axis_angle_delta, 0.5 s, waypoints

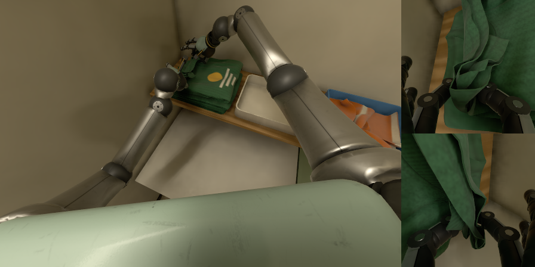R 840 -64 1233, 53 40 -75, 38 67 63, 1, tips 0 -11 146, 23 78 145, 0 7 148, -23 78 145. L 678 29 1229, 80 -12 -59, -45 -77 -46, 1, tips 0 13 145, 23 -78 145, 0 -6 148, -23 -78 145. Base. Head -6 59. Camera 125 -8 1653, 51 -6 -86, -11 -99 0

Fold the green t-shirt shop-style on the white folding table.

right position: 0.1 0.1 -0.2; rotation: -0.90 0.42 -0.09 0.4; gripper: 0.0; thumb: 0.0 3.4 -2.3; index: 0.0 0.0 0.0; middle: 0.0 -4.9 -4.1; ring: 0.0 0.0 0.0
left position: 0.1 0.2 -0.2; rotation: 0.55 0.84 0.03 0.3; gripper: 0.0; thumb: 0.0 -3.5 -2.2; index: 0.0 0.0 0.0; middle: 0.0 4.8 -4.1; ring: 0.0 -0.1 0.0
base: 0.0 0.0 0.0
